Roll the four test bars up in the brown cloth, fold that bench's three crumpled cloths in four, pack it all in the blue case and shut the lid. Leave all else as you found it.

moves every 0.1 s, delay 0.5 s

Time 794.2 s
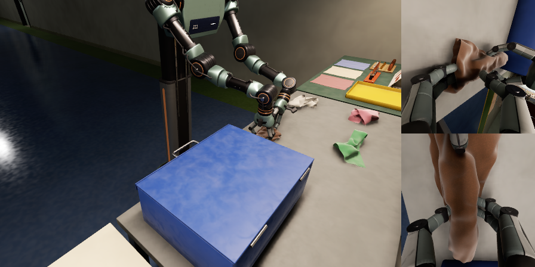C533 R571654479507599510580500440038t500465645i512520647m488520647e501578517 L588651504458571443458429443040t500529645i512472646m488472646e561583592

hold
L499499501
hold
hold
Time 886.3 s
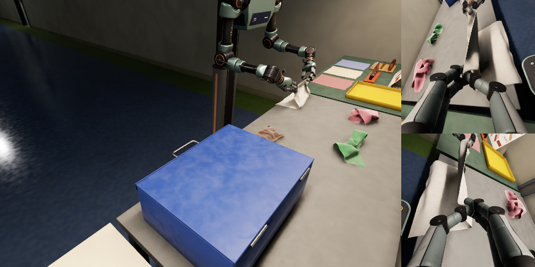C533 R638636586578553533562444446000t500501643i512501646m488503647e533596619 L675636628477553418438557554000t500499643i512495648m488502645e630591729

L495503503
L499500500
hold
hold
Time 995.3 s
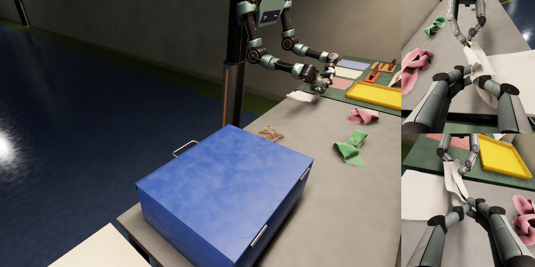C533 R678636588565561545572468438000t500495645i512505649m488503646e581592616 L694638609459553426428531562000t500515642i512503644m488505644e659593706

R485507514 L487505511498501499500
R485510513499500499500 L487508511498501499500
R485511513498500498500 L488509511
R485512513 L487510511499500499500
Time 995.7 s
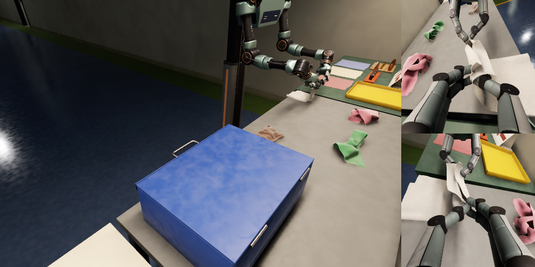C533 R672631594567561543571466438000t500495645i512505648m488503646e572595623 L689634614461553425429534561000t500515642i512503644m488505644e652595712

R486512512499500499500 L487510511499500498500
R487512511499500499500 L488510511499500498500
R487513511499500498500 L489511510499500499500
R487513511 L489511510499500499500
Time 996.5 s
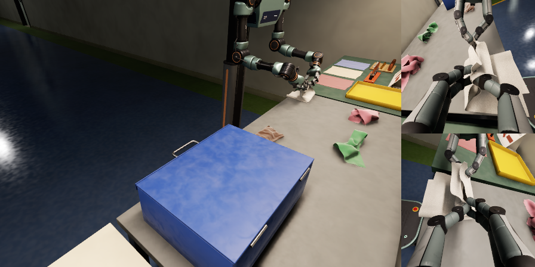C533 R660640604569559542570461440000t500495645i512504648m488503646e560597633 L678641623462552423430539560000t500515642i512503644m488505644e642597721

R491508508499500499500 L491507507499500499500
R491507507 L492507507
R491507507 L493506506
R495504505 L495504505
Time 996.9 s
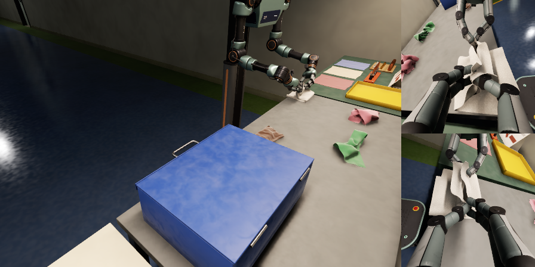C533 R655645608570559541569459440000t500495645i512504648m488503646e555597637 L674646627463551422431540560000t500515642i512503644m488505644e638597724

hold
hold
hold
R506490494500500501500 L505490496
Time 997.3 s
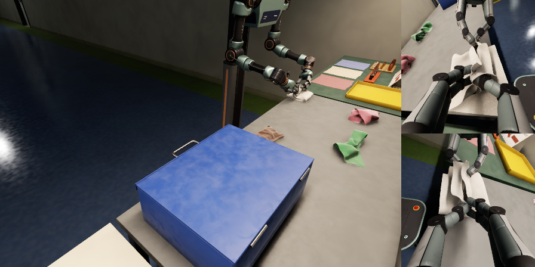C533 R651649612570558541569458441000t500495645i512504648m488503646e552596640 L671649629464551422431542559000t500515642i512503644m488505644e635597726

R512480488501500502500 L511481491501500501500
R516475485502500502500 L514477489502500502500
R516478485502500502500 L515479489502500503500
R517480484502500502500 L515482488502500503500
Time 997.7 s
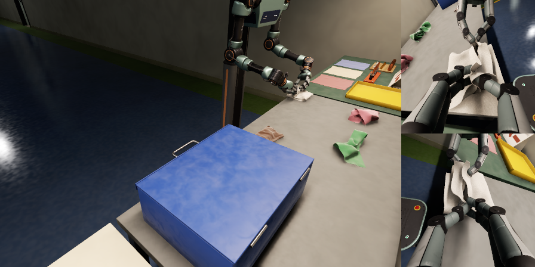C533 R651650612570558540569458441000t500495645i512504648m488503646e552596640 L670650630464551422431542559000t500515642i512503644m488505644e635597727

R519481483502500503500 L516483486502500503500
R520484483503500503500 L517486486503500503500
R521487483503500503500 L518488485503500502500
R520490482502500502500 L518492485502500502500
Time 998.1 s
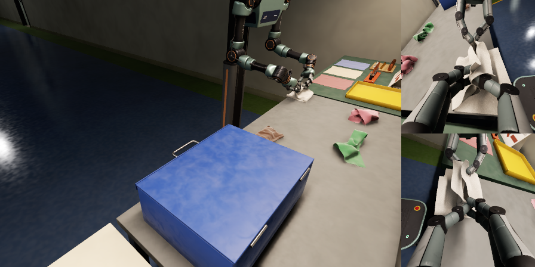C533 R656642607569559542570461440000t500495645i512504648m488503646e558597635 L675643626463551423430539560000t500515642i512503644m488505644e639597723

R519494483501500502500 L517495486501500502500
R518500484 L516500487501500501500
R517506486 L515505487
R516509486 L514508488
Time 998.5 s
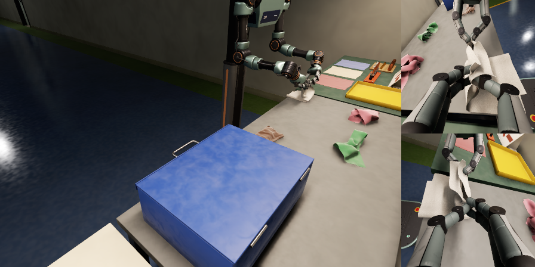C533 R664635600567560544571466439000t500495645i512505648m488503646e567596627 L682637620460552425429534561000t500515642i512503644m488505644e648596716

R516510486 L514508488
R515510486 L514508488
R514510487 L513508489
R511508491499500499500 L510507492499500499500
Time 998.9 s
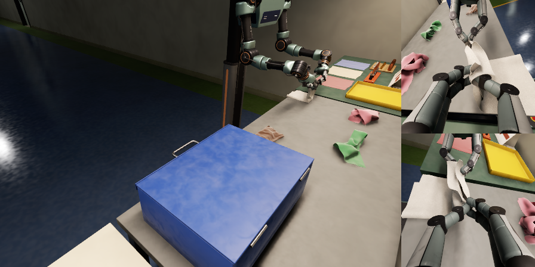C533 R672634593565561545572469438000t500495645i512505648m488503646e576594619 L689636614459553426428531562000t500515642i512503644m488505644e656594710

R507505495498501498500 L506505496499500498500
R499502501497501497500 L500502501498499497500
R492499507497500497500 L494499507497499496500
R486497513496500496500 L488497511496500496500
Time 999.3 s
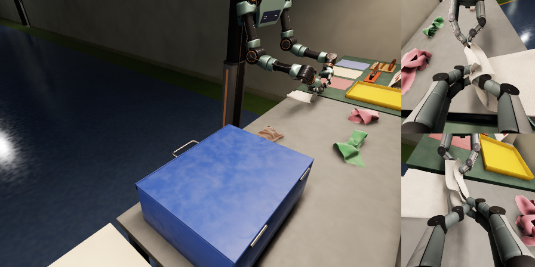C533 R679639587565561545572469438000t500495645i512505648m488503646e584590613 L695640608459553426428531562000t500515642i512503644m488505644e663591704

R484495516496500496500 L486496514496500495500
R483496517497500496500 L486497515496500496500
R484497516497500496500 L486498515496500496500
R484501515496500495500 L486500513496500496500
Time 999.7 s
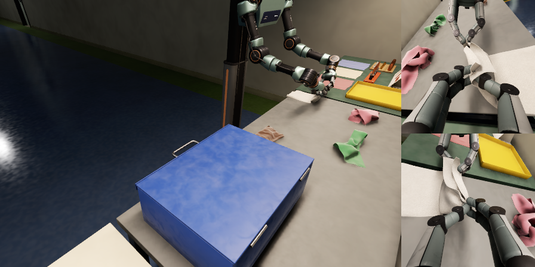C533 R682642585567560543571465439000t500495645i512505648m488503646e584591614 L697643607461552425429534561000t500515642i512503644m488505644e662591704

R483503516496500495500 L485503513496500495500
R482505516496500495500 L485504513496500495500
R483505515496500495500 L485505513496500496500
R483506514497500496500 L485505513496501497500
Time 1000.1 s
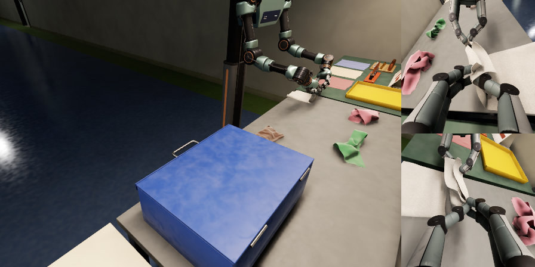C533 R675640591570559540569458441000t500495645i512504648m488503646e575595622 L692641613464551422431542559000t500515642i512503644m488505644e655595711

R484505513498500497500 L487505512497500497500
R486505513498500497500 L488504511498500497500
R487505513498499498500 L487504511498500498500
R487505512498499498500 L488504511498500498500
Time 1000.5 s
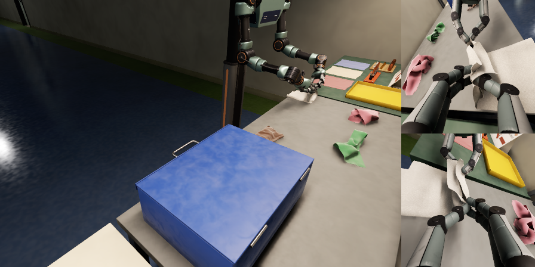C533 R669642597574556537566450443000t500495645i512504648m488503646e566597630 L686643618467549419434550556000t500515642i512503644m488505644e647597718

R486505511498500498500 L488505511498500498500
R487505511 L489504510
R488504511499500499500 L489503509499500499500
R489503510 L490503508499500499500
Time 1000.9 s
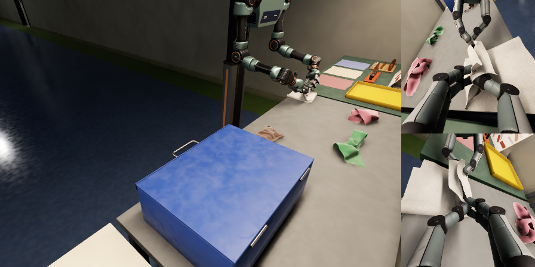C533 R662644603577554535563445445000t500495645i512504648m488503647e559597635 L681645622469547417436555555000t500515642i512503644m488505644e641597723

R489504509500500499500 L490503509
R490504509499500499500 L490503509499500499500
R490503509499500499500 L491503508
R494501506 L494501505
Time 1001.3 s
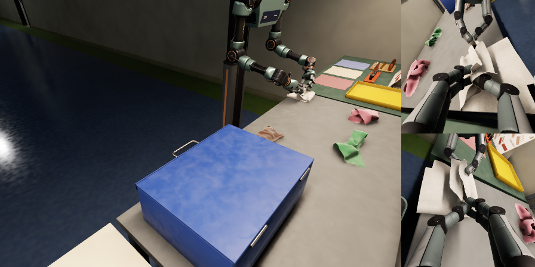C533 R657646607578553534562443447000t500495645i512504648m488503647e554597640 L676647626470546416438557553000t500515642i512503644m488505644e637597727

hold
hold
hold
R499501502 L498501503
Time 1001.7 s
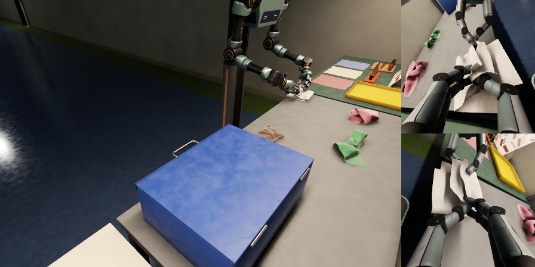C533 R653648611578552533562441447000t500495645i512504648m488503647e550596643 L672649630471545416438559553000t500515642i512503644m488505644e633597730

R498502503 L497502505
R497502504 L496502506
R497502504 L496502505
R497503503 L496502505
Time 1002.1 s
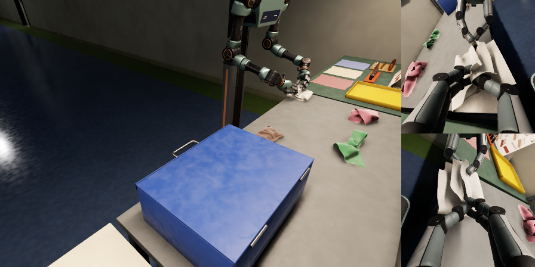C533 R652649612579552533561441447000t500495645i512504648m488503647e549596643 L671649630471545416438559552000t500515642i512503644m488505644e633596730

R497503503 L496502505
L498501504
L499500502
hold
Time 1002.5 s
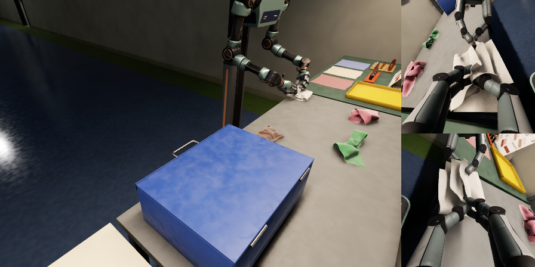C533 R651650613579552533561441447000t500495645i512504648m488503647e549596644 L670650632471545416438559553000t500515642i512503644m488505644e632596732

hold
Rt500512493i500488493m500491495 Lt500479490i500515491m500514491
R499499501t500500497i500500496m500502498 L499498501t500490497i500499498m500498498
R499498501t500487500i500513498m500514500 Lt500503502i500481502m500480502
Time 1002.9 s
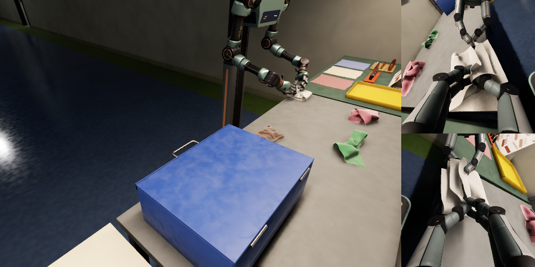C533 R651651613579552533561441447000t500495645i512504648m488503647e549596645 L669651634471545416438559552000t500515642i512503644m488505644e631596733

R498498501t500483501i500517499m500518501 L499498502t500508503i500477502m500475502
R498498501t500483501i500517500m500517501 L499498501t500512503i500476502m500475502
Rt500491500i500510500m500509500 L498498501t500508502i500486501m500486501
R499498501t500497500i500504500 Lt500503501i500495501m500495501
R499498501 L499498501
R499498502 L499498501t500499500
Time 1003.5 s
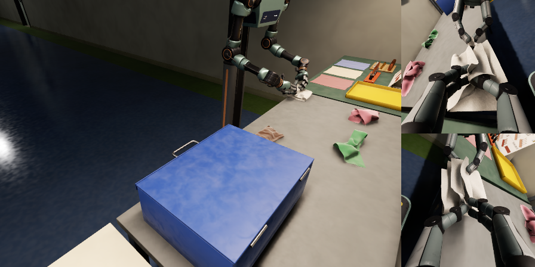C533 R651650614579552533561441447011t500485645i512513646m488513646e548596645 L669651634471545416438559552009t500516644i512490645m488491645e631596733

Lm500501500
R499498501 L499498501
R499498501 L499498501
hold
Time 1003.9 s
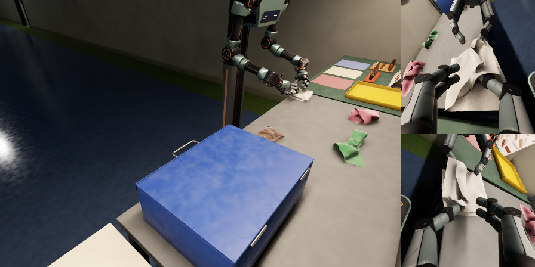C533 R650650614579552533561441447029t500477645i512522646m488522646e548595645 L669650634471545416438559552029t500524646i512477647m488477647e631596733

L499499501
hold
hold
hold
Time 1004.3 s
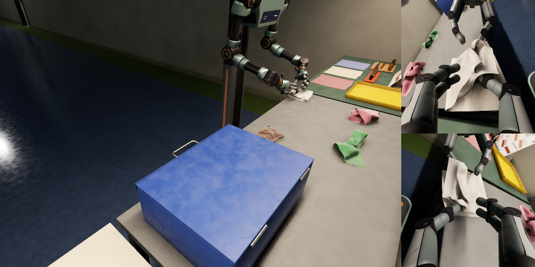C533 R650650614579552533561441447028t500477645i512522646m488522646e548595645 L669650634471545416438559552028t500523646i512478647m488478647e630596733

R494497498 L501497506
R489494496 L502495512
R486493496 L503494516
R487493496 L502494515
R487493496 L503494515
R487493495 L503494515
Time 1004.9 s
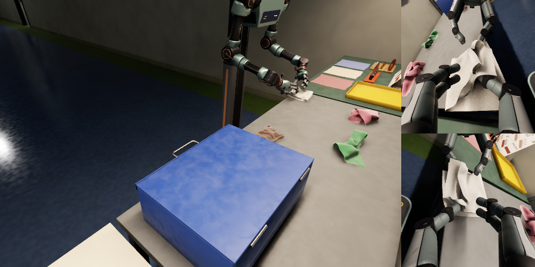C533 R649649614579552533561441447028t500477645i512522646m488522646e547595645 L669649635471545416438559552028t500523646i512478647m488478647e630596734

R488493495 L503494514
R488493495 L503494514
R488493496 L503494515
R488493496 L503495514
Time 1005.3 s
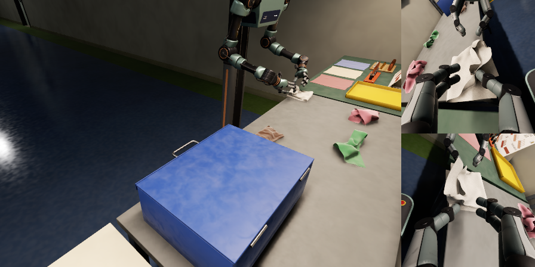C533 R644647612579552533561441447028t500477645i512522646m488522646e541594643 L670647641471545416438559553028t500523646i512478647m488478647e631595741

R492496498 L502496509
R497498499
hold
hold
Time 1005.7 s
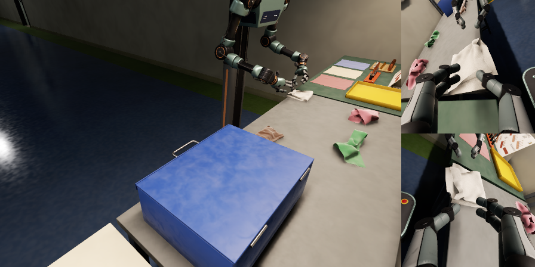C533 R639644609579552533561441447028t500477645i512522646m488522646e535593640 L672645647471545416438559553028t500523646i512478647m488478647e633593747

L499500500
hold
hold
L499500501
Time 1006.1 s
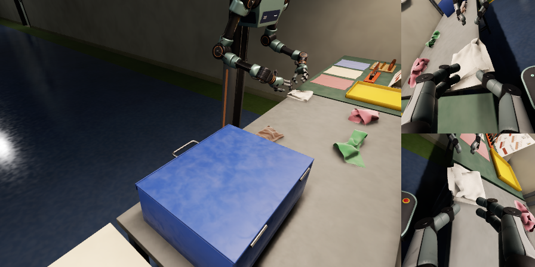C533 R637643609579552533561441447028t500477645i512522646m488522646e533592639 L672644649471545416438559552028t500523646i512478647m488478647e634593750

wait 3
R511494488494504501500t500497500i500503500m500503500 L509492490501499499500
R522489475489509502500 L519485480502498498500
R529485468486511502500t500497500 L525481475502498498500
R529486468486511502500 L525482476502498498500
R529486468486511502500m500501500 L524481476503498498500
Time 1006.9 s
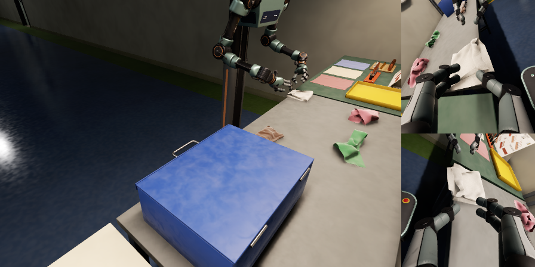C533 R637643609579552533561441447028t500477645i512522646m488522646e533592639 L672644649471545416438559552028t500523646i512478647m488478647e634593750

R528486469486510502500 L523482476503498498500
R528487469486510502500 L523483476502498497500
R529490470487509501500 L522486475501497497500
R531496472489507500500 L519490475501497497500
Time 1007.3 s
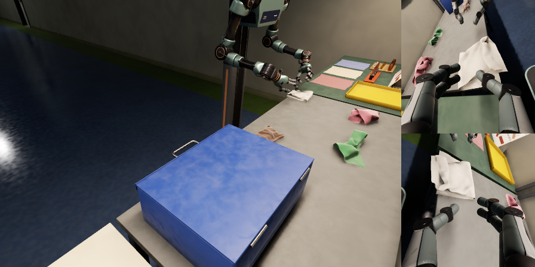C533 R646639598580558516557435450034t500474645i512525646m488525646e541594640 L680639641474548416439559552028t500523646i512478647m488478647e639595742

R533499473491506500500 L517493474501498496500
R535501473491505500500 L517495472501498496500
R535502474491504500500 L517497473500497496500
R536502474491504499500 L517496473500497496500
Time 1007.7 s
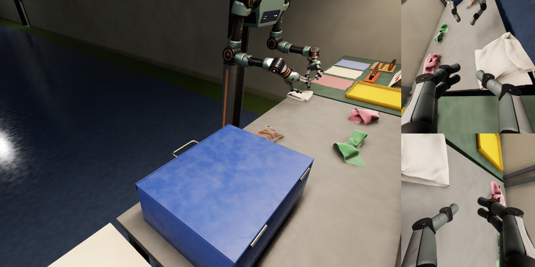C533 R659634584579561492552427456035t500473645i512525646m488525646e555597642 L690632631478551417439559553028t500523646i512478647m488478647e645597732

R535502474491504499500 L516496474500497496500
R535502474491504499500 L516496473501498496500
R535502474491504500500 L516497473501498496500
R535502474491504500500 L517497473500497495500
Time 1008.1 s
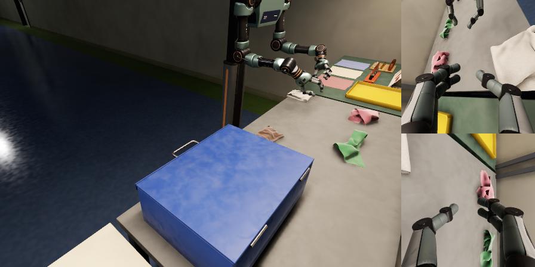C533 R673634572578558478548421462035t500473645i512525646m488525646e570597637 L698630620483553417440561552028t500523646i512478647m488478647e649596720

R533502476492504499500 L515497475500497496500
R520501485495503499500 L510497484
R506499495
L499498501500500499500
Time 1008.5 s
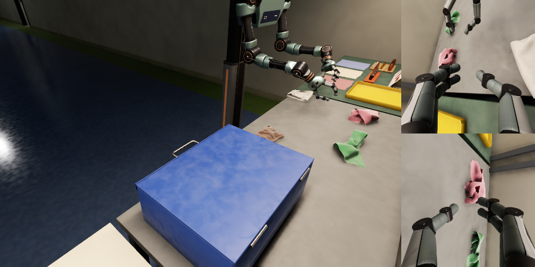C533 R689635560577554467545416470035t500473645i512525646m488525646e584593630 L706629608489555417442564550028t500523646i512478647m488478647e654594709

hold
hold
hold
R500501499
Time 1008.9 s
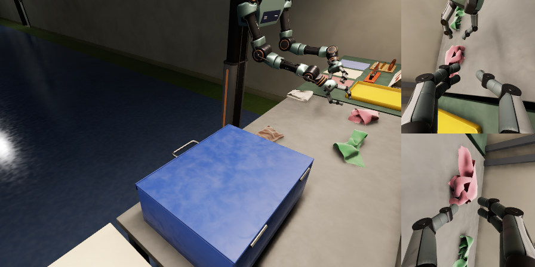C533 R700637552576550458544413476035t500473645i512525646m488525646e593589623 L712628599494555417443566549028t500523646i512478647m488478647e657592703

hold
hold
R498498501
hold
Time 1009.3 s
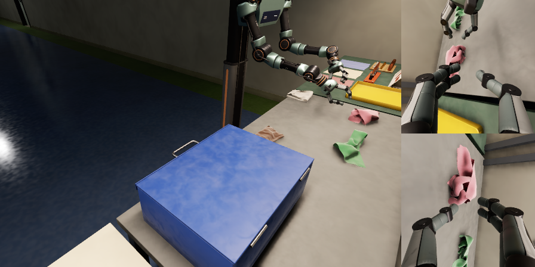C533 R700636552576550458544413476035t500473645i512525646m488525646e593589624 L711628600494555417444567548028t500523646i512478647m488478647e657592703

hold
R499501500 L500501501
R499508500e501508498 L500508501e502508499
R499516501e501517499 L499516500e501517499
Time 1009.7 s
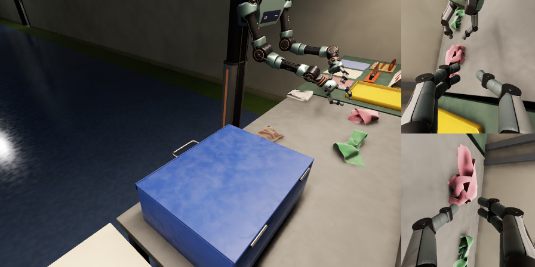C533 R700637552576550458544413476035t500473645i512525646m488525646e593589623 L711628599494555417444567548028t500523646i512478647m488478647e657592703

R499522501e501521499 L499522500e501522499
R500523500e502521498 L499523500e501521499
R500518500e502520498 L500519501e501521499
R499512501e501517500 L499512501e501517499
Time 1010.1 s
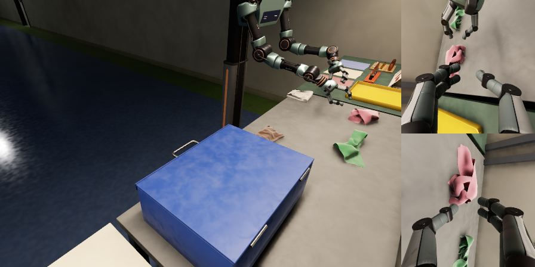C533 R700637552576550458544413476035t500473645i512525646m488525646e593590623 L712629599494555417444567548028t500523646i512478647m488478647e657593703

L499504501
hold
hold
hold
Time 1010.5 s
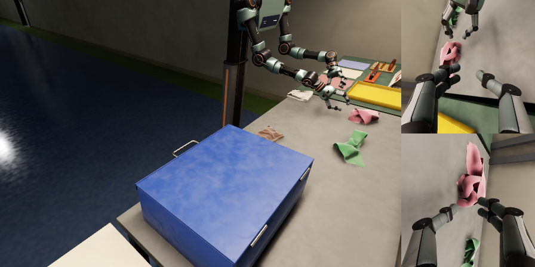C533 R700647552576550458544413476035t500473645i512525646m488525646e593599623 L712638599494555417444567549028t500523646i512478647m488478647e657603703

hold
R505495499499499500500t500501500
R510491497499498499500t500507498i500495499m500495499
R513488497499498498500t500503500i500497500m500497500
